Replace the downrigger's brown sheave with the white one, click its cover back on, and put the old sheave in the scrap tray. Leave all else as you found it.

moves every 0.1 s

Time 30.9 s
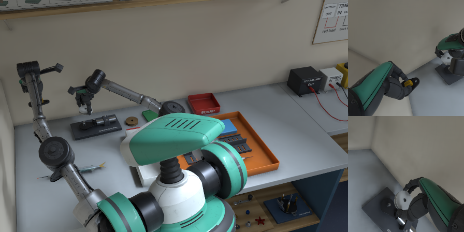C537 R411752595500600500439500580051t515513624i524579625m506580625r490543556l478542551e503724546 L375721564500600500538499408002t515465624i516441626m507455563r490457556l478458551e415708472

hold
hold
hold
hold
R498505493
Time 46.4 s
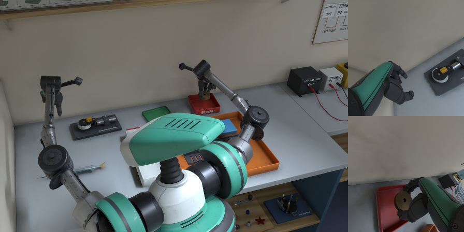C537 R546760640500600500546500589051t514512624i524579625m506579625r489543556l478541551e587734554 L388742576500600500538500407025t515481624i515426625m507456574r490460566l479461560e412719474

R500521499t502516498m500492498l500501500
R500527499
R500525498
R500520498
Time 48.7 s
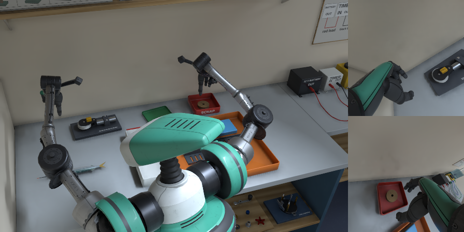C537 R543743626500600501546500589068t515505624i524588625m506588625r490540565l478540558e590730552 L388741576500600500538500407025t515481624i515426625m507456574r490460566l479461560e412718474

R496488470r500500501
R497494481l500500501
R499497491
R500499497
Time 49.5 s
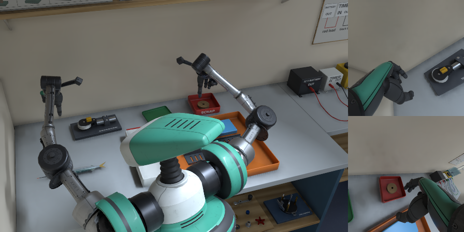C537 R542739617500600500547500588068t515505624i524588625m506588625r490540566l479539560e592730551 L388742576500600500538500407025t515481624i515426625m507456574r490460566l479461560e412718474

hold
hold
hold
hold
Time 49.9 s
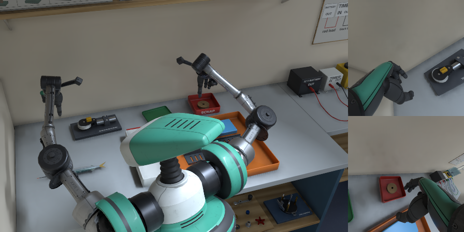C537 R542739617500600500547500588068t515505624i524588625m506588625r490540566l479539560e592730551 L388742576500600500538500407025t515481624i515426625m507456574r490460566l479461560e412718474

done
